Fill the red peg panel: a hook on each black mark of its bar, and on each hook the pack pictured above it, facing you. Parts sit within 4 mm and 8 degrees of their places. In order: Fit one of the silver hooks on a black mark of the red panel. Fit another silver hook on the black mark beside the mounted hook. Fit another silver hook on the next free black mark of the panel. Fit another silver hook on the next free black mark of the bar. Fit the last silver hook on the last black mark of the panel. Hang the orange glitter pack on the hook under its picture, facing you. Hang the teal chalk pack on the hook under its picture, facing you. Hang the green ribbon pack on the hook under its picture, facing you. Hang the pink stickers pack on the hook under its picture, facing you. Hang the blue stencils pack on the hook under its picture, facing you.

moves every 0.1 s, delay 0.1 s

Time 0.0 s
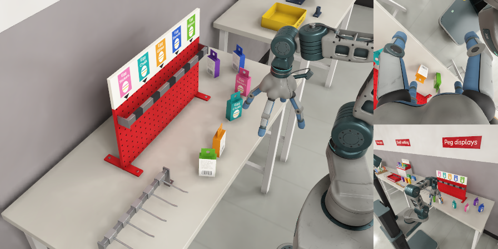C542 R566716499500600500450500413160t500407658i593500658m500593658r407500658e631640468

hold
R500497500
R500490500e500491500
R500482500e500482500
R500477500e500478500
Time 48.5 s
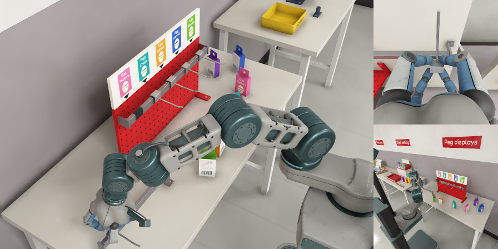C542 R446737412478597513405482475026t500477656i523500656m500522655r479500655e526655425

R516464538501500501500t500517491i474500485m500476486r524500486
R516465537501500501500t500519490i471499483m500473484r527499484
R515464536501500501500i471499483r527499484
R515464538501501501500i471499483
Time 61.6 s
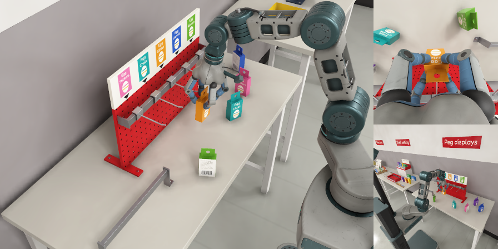C542 R512715519486599504404487477039t500471656i530500656m500529657r470500656e584631486

R499499501m502491496
Rm502491497
Rm502491497
R500500500m502491497
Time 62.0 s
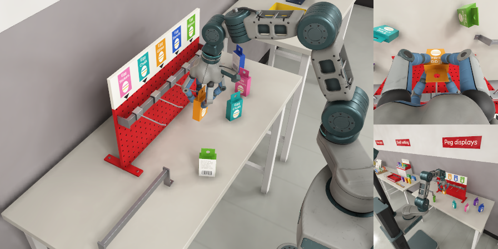C542 R510715519486599504404487477039t500471656i530500656m500529656r470500656e582631486

Rm502491497
Rm502491497
R499500501500500499500m502491497
R494501503500500498500m502491497
R489503506499500497500m502491497
R487505508500501499500m502491496
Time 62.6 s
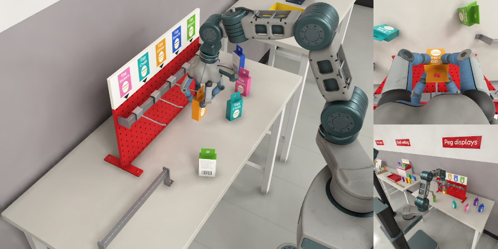C542 R509716520488599504403489477039t500471656i530500656m500529656r470500656e581632487

R487505509502501503500m502491496
R487502509503500504500m502491497
R485501510m502491497
R483501510501500501500m502491497
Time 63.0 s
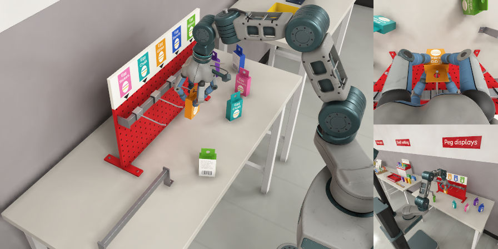C542 R503717524485599506404487477039t500471656i530500656m500529656r470500656e576634489

R483501509m502491497
R489501507m503491497
R493502504m503491496
Rm503491496r508500497
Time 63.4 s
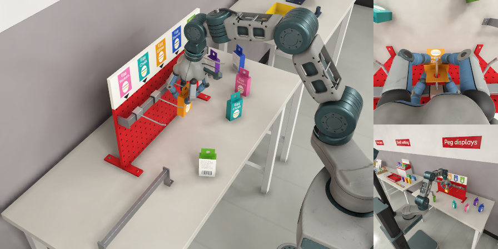C542 R497718528485599507404487477039t500471656i530500656m500529656r470500656e570637491

Rm503491496
Ri490500497m503491497
Rm503491497
R500500500t500504499i493500498m502493498r506500498
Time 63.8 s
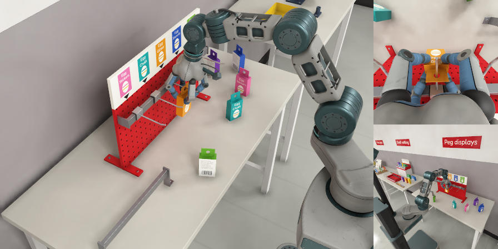C542 R497718528485599507404486477039t500471656i530500656m500529656r470500656e569638491

Rt500501499i498500499m501498499r502500499
Rt500499500i501500500m500501500r499500500
R501500500t500497500i503500500m500503500r497500500
Rt500495500i505500500m500505500r495500500
R500500500t500489500i511500500m500511500r489500500
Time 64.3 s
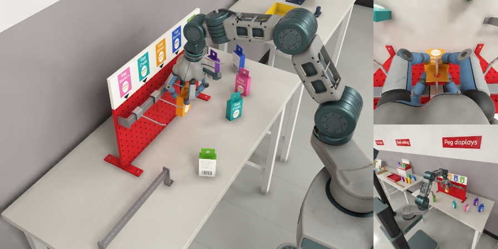C542 R497718528484599507404486477045t500468656i532500657m500532657r468500656e569638491

Rt500490501i511500501m500511501r490500501
Ri507500501m500507501r494500501
Rt500498501m500505501r496500501
Rr497500501
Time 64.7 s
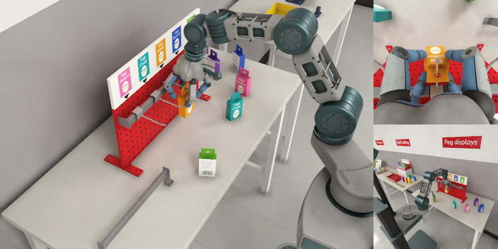C542 R497718528484599507404486477064t500458657i542500657m500541657r459500657e569638491

R500500500
R501500499500500501500m500503500r497500500
R502500499501500502500m500503500r498500500
R502498499502500502500r500500499
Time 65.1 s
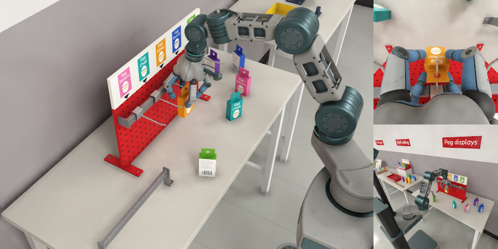C542 R497718528483598507404485477067t500458658i543500658m500543657r456500658e570637491

R501495499502500503500m500499500r501500500
R501487498502500504500
R501479499503500504500r501500500
R502474499503500504500
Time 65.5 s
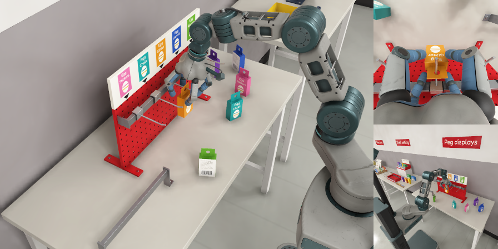C542 R497714527478597511405481476067t500458658i543500658m500543657r457500657e574635489

R502473499503500503500
R506475498502501502500
R512478497501501502500
R527484502500504500500
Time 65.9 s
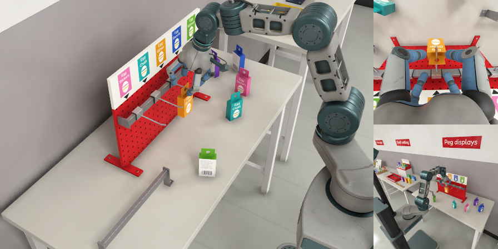C542 R499703527474595514405478476066t500458658i543500658m500543657r457500657e579631486

R541488507499506498500
R549491510497508497500
R552494512497509497500
R551502517497509496500e530497502
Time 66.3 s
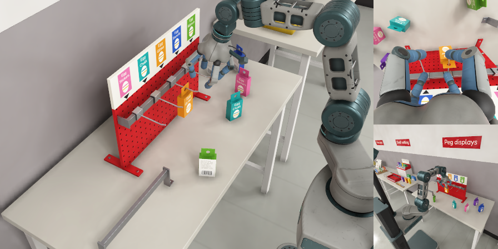C542 R517698530477596515403479486066t500458658i543500658m500543657r457500657e592627484

R547512520497510496500
R537526525497511496500
R526536527497510496500
R518543529497509496500
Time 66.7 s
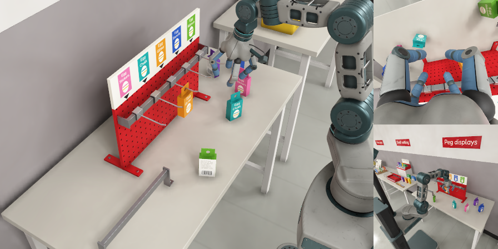C542 R536706539485598514401484502066t500458658i543500658m500543657r457500657e601627485

R515544529498509497500
R512541526499508498500
R509536522499507498500
R507525516500505498500
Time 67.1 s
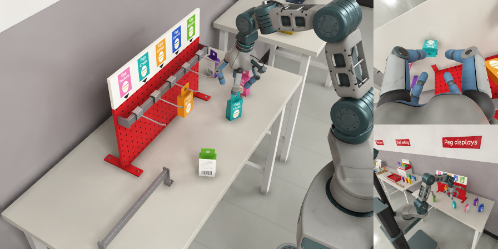C542 R542724551490599512402489514066t500458658i543500658m500543657r457500657e596631495

R504516510500503499500
R502508504
R501503502
R501501501
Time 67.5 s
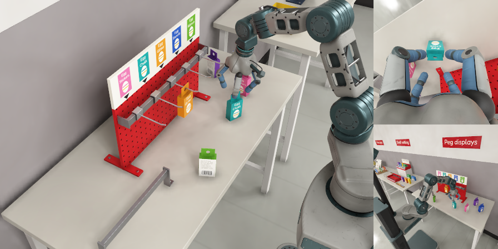C542 R543730554492599511402490518066t500458658i543500658m500543657r457500657e593634499

hold
hold
hold
R500510500500501500500
R500521500
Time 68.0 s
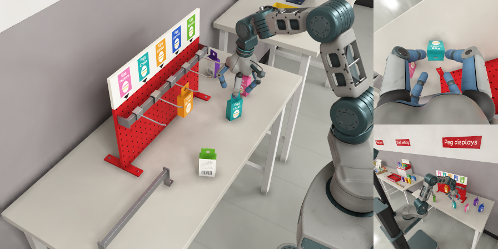C542 R544731555492599512402490518066t500458658i543500658m500543657r457500657e593635499

R500531500
R500533500
R500528500500501500500
R500520500t500505500i495500500m500495500r505500500
